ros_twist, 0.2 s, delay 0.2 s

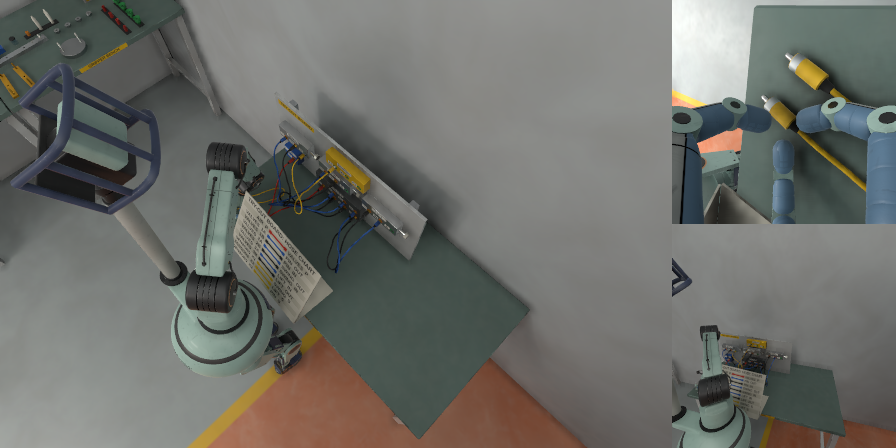R 215 398 774, -53 23 -82, 75 -33 -58, 23, tips 0 -20 133, 17 10 132, -17 10 132. Base. Camera 39 -494 2278, 28 32 -90, 73 -68 -2

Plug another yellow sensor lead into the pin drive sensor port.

twist: {linear: {x: 0.002, y: 0.005, z: -0.003}, angular: {x: 0.00, y: 0.00, z: 0.00}}
gripper: {position: 0.024}
thumb: {thumb_x: 0.000, thumb_y: 0.000, thumb_z: 0.000}
index: {index_x: -0.008, index_y: -0.001, index_z: 0.003}
middle: {middle_x: 0.000, middle_y: 0.000, middle_z: 0.000}
cmd_vel: {linear: {x: 0.000, y: 0.000}, angular: {z: 0.00}}
